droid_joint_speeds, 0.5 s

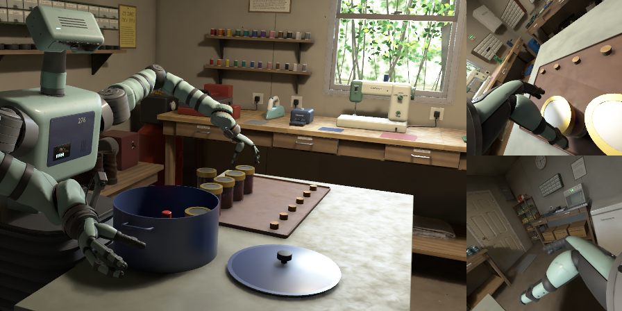R joints 87 94 -104 122 25 -80 -142, 555 -424 208, 92 18 -34, 19 -98 0, 81, tips 13 -10 103, 20 86 105, 5 88 105. L joints 98 117 -117 103 -127 47 -127, 396 619 130, 0 0 -100, -74 -68 0, 81, tips 12 10 103, 20 -89 104, 5 -88 105. Torso joints 238. Base. Camera 979 -1097 571, -34 91 -23, 93 35 5

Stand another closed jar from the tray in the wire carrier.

[0.00, 0.00, 0.00, 0.00, 0.00, 0.00, 0.00, 0.00, 0.000, 0.000, 0.000, 0.000, 0.000, 0.000, 0.000, 0.000, 0.000, -0.08, -0.08, -0.08, -0.04, -0.07, -0.17, 0.22, 0.04, 0.000, -0.008, 0.002, 0.000, 0.009, 0.001, 0.000, 0.010, 0.000, 0.000, 0.000, 0.000, 0.000]
